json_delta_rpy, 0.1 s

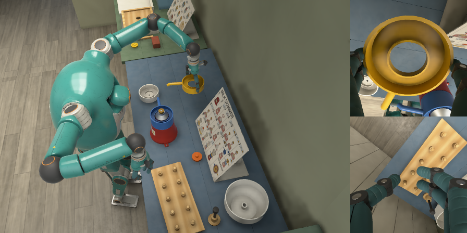R 331 -417 322, -1 1 -100, 50 87 0, 24, tips 0 -21 145, 12 20 146, -12 20 146. L 511 233 232, 1 0 -100, 40 -92 0, 122, tips 0 70 146, 12 -69 147, -12 -69 147. Base. Camera 566 -1019 1470, -9 62 -78, 100 9 -4

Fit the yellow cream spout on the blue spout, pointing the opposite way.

{"left": {"position": {"x": -15.6, "y": -20.0, "z": 9.4}, "rotation": {"roll": -0.2, "pitch": 0.0, "yaw": 9.4}, "grip": 0.85}}
